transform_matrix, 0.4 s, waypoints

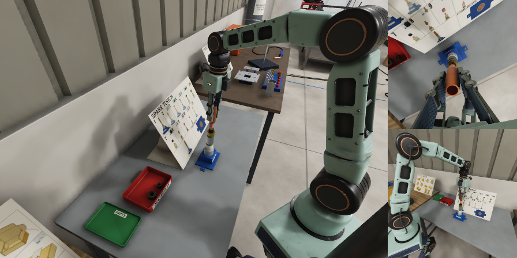R 490 84 264, 0 0 -100, 39 -92 0, 26. Base. Camera -54 491 721, 68 -40 -62, -49 -87 3
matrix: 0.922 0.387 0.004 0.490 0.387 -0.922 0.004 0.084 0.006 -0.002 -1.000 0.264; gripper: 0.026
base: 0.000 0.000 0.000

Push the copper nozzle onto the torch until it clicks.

matrix: 0.923 0.385 0.011 0.490 0.385 -0.923 0.003 0.084 0.012 0.001 -1.000 0.258; gripper: 0.017
